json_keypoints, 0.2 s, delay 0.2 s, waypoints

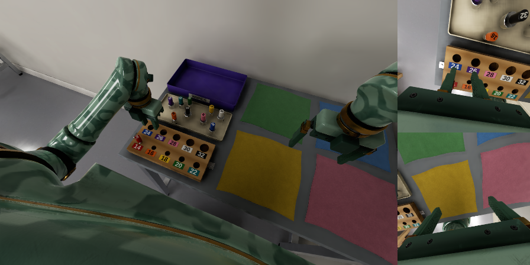R 412 -181 182, 0 0 -100, -1 -100 0, 110. L 361 312 88, -1 1 -100, 0 -100 -1, 35. Base. Camera 122 27 578, 48 20 -86, 39 -92 0
{"right": {"points": [411.7, -180.8, 301.6, 412.2, -116.3, 181.4, 411.3, -246.3, 181.9]}, "left": {"points": [361.9, 311.1, 208.0, 360.8, 284.2, 87.8, 360.6, 339.6, 88.2]}, "base": [0.0, 0.0, 0.000]}

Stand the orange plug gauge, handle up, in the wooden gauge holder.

{"right": {"points": [412.6, -181.9, 301.2, 412.4, -116.8, 181.2, 412.4, -246.8, 181.2]}, "left": {"points": [426.4, 285.5, 208.0, 426.3, 257.8, 88.0, 426.3, 313.1, 88.0]}, "base": [-0.5, 0.2, 0.001]}
